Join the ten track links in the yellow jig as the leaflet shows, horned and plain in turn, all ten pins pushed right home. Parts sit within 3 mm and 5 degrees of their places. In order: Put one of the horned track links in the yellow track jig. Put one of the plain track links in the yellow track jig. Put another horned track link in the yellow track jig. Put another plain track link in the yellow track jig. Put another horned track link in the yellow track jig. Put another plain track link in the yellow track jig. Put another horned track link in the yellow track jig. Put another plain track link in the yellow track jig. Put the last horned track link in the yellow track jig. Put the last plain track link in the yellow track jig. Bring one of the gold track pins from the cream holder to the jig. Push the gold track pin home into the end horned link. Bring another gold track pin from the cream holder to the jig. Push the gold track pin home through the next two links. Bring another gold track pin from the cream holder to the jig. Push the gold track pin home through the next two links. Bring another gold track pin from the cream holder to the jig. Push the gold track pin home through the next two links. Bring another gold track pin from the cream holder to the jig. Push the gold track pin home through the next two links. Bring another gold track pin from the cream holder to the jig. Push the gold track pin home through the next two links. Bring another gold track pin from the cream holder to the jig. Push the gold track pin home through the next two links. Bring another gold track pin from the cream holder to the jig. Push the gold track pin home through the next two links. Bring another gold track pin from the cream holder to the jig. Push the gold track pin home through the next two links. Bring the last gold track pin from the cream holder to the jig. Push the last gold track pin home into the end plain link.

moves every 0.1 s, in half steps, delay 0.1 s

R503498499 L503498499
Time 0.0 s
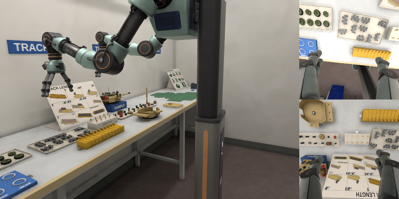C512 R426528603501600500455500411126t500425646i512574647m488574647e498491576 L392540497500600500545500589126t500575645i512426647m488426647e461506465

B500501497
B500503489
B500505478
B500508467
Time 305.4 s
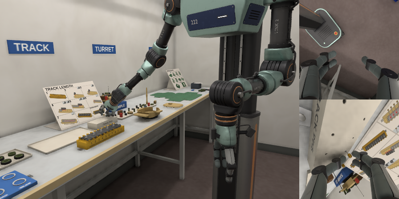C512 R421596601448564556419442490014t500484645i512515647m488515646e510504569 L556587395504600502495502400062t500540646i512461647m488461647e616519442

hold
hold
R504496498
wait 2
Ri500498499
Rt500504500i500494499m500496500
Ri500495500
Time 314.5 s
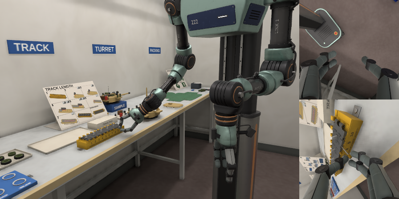C512 R459600535423564502564577498003t500489645i512512647m488507644e552508566 L556587395504600502495502400062t500540646i512461647m488461647e616519442

Ri500502500m500506502
Rt500498500
R502498501m500503501
R506498497503496499500
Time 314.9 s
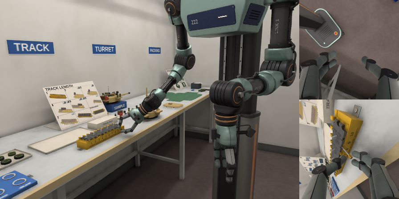C512 R459601535423564502564577498013t500484645i512515647m488513646e552509566 L556587395504600502495502400062t500540646i512461647m488461647e616519442

R517500491509492501500
R521498484522482501500
R517494478539468500500
R509492475551458499500
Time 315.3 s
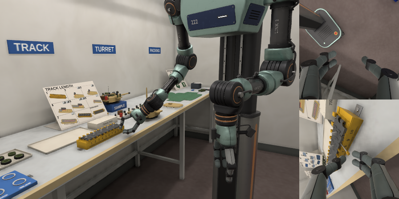C512 R462600532423564501562574525013t500484645i512515647m488514646e555509564 L556587395504600502495502400062t500540646i512461647m488461647e616519442

R504496481556454500500
R502498489544464500500
R500498496522482499500
hold
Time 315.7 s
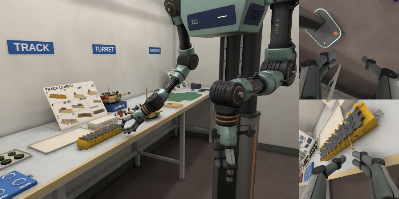C512 R462600529423564501554564554013t500484645i512515647m488514646e556509563 L556587395504600502495502400062t500540646i512461647m488461647e616519442

hold
hold
hold
R496500502
R491502504
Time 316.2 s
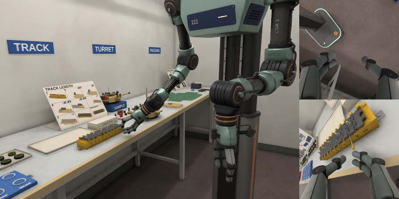C512 R462600530423564501554564555013t500484645i512515647m488514646e555509563 L556587395504600502495502400062t500540646i512461647m488461647e616519442

R487500506
R488498509
R487496511
R484494512501500503500
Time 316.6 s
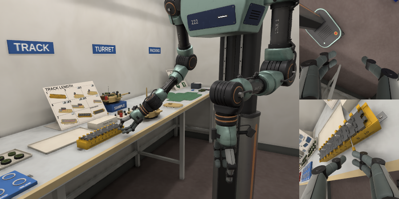C512 R459600531423564501554564554013t500484645i512515646m488514646e553509564 L556587395504600502495502400062t500540646i512461647m488461647e616519442

R481496512
R480498514
R478498515i500501501
R472498516
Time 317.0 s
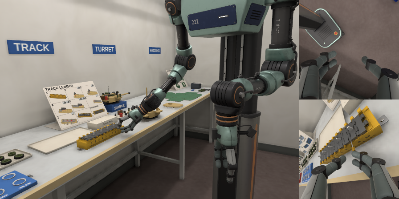C512 R457599533423563502554564554013t500484645i512514646m488514646e551509565 L556587395503600502495502400062t500540646i512461647m488461647e616519442

R473500515
R476498514
R480498514i500501501
R483498513
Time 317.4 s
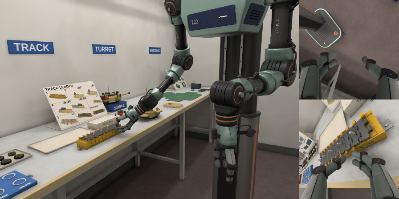C512 R453600535423564501554565554013t500484645i512515646m488514646e548509566 L556587395503600502495502400062t500540646i512461647m488461647e616519442

hold
R486498508i500501502
Ri500501502
hold
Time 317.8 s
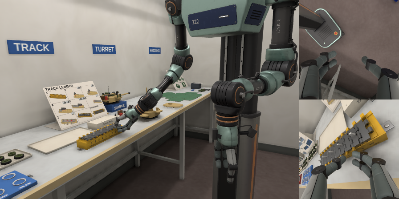C512 R453599535423564501554565554013t500484645i512515646m488514646e548509567 L556587395503600502495502400062t500540646i512461647m488461647e616519442

hold
R502496501
R513486494502500501500i500501502
R513452498496504500500
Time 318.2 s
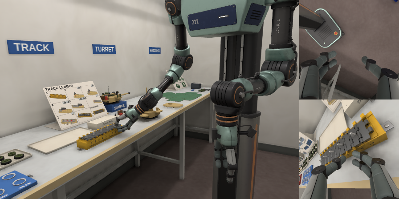C512 R454598535423564502554564554014t500484645i512517648m488514646e549509567 L556587395504600502495502400062t500540646i512461647m488461647e616519442

R507418508488514500500i500499500
R497418529472532500500i500499499
R488444544456552500500
R481470554448562502500
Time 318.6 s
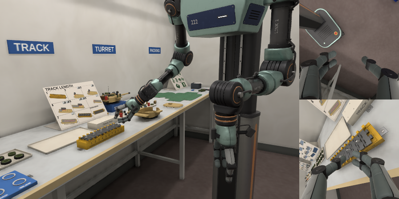C512 R454584540424565507564572528014t500484645i512515647m488514646e549502578 L556587395504600502495502400062t500540646i512461647m488461647e616519442

R479486557444564505500i500500499
R479494557446564506500
R481496556449564508500
R482496555450566511500
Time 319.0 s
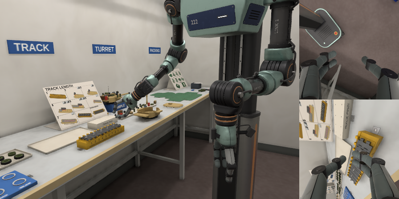C512 R449582553427566517557573463013t500484645i512515647m488514646e542497584 L556587395504600502495502400062t500540646i512461647m488461647e616519442

R482496555449566512500
R481496556448566514500
R480496558450566515500
R480496558451566518500
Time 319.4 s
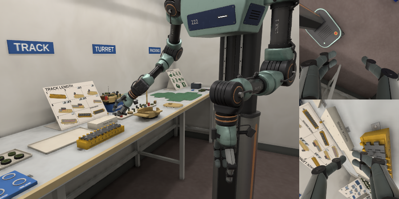C512 R445582564430567526527558423014t500484645i512515646m488514646e535494588 L556587395504600502495502400062t500540646i512461647m488461647e616519442

R481496554452566519500
R482496555453566521500
R482496555454566524500
R481496556456566525500
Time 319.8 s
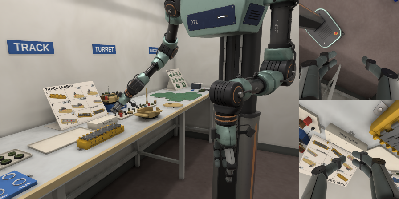C512 R440581577435566537473524407014t500484645i512515646m488514646e529491590 L556587395504600502495502400062t500540646i512461647m488461647e616519442

R480496555456566528500
R480496555455566530500
R481496556457566531500
R481496556459564532500
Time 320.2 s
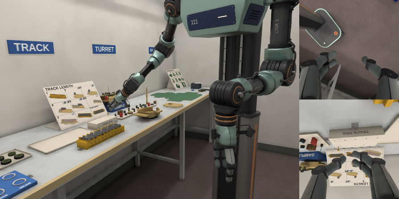C512 R436581590440566546431487429014t500484645i512515646m488514646e523489591 L556587395504600502495502400062t500540646i512461647m488461647e616519442

R482496555459564534500
R481496556462566538500
R480502555465564537500
R478520554469554533500
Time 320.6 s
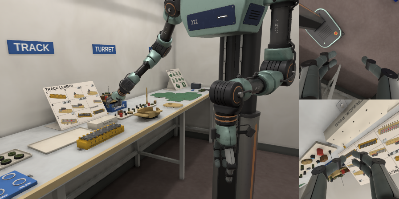C512 R431582602446564554416453473014t500484645i512515646m488514646e519489590 L556587395504600502495502400062t500540646i512461647m488461647e616519442

R476538551475542527500
R478552538486524517500
R484554523496508507500
R491548511
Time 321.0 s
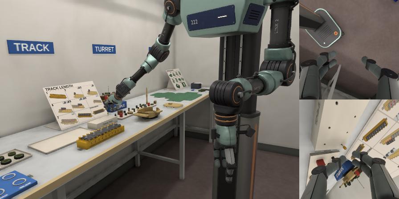C512 R427591609448564557419442490014t500484645i512515646m488514646e515498579 L556587396504600502495502400062t500540646i512461647m488461647e616519442

R496534502
R500518500
hold
hold
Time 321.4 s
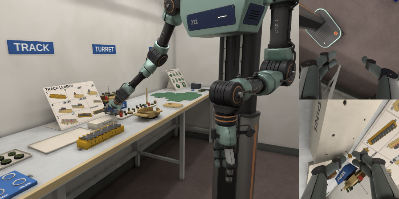C512 R427596609448564557419443490013t500484645i512515646m488514646e512502574 L556587395504600502495502400062t500540646i512461647m488461647e616519442

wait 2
Rt500499501
hold
R503496499
hold
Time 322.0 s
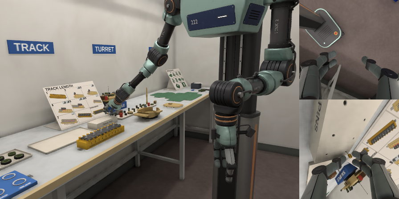C512 R427596609448564557419443490014t500484646i512515646m488514646e513502574 L556587395504600502495502400062t500540646i512461647m488461647e616519442

R503496499
hold
hold
R500498500t500505500i500496500m500496500
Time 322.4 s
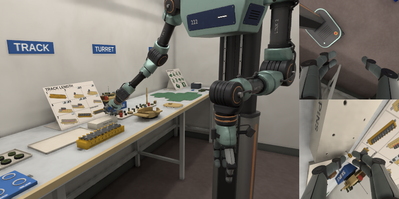C512 R427596609448564557419443490014t500484646i512515646m488514646e513501574 L556587395504600502495502400062t500540646i512461647m488461647e616519442

R499498502t500506500i500495500m500495500
hold
Rt500506500i500495500m500495500
Rt500506500i500495500m500495500
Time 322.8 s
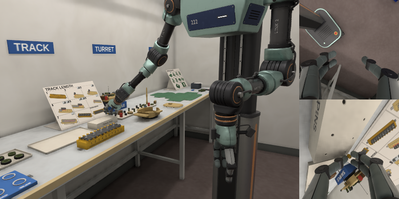C512 R426596610448564557419443490003t500490646i512511647m488510647e512502574 L556587395504600502495502400062t500540646i512461647m488461647e616519442

R503492499i500495500m500495500
R503472499t500502499i500498499m500499500
R502446501t500505497i500495498m500498499
R502420501t500508495i500493496m500497497
